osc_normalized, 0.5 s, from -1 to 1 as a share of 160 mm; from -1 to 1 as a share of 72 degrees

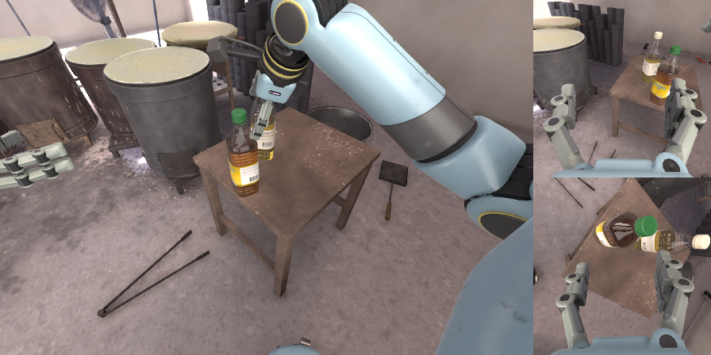R 445 -337 318, 53 -12 -84, 56 -69 45, 80. L 615 -8 326, 35 -92 -14, -93 -36 0, 104. Camera 132 -57 564, 50 -49 -71, -70 -71 0

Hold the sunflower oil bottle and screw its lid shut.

[0.008, 0.000, -0.008, 0.000, 0.000, 0.000, -0.54, 0.000, 0.000, 0.000, 0.000, 0.000, 0.000, -1.00]
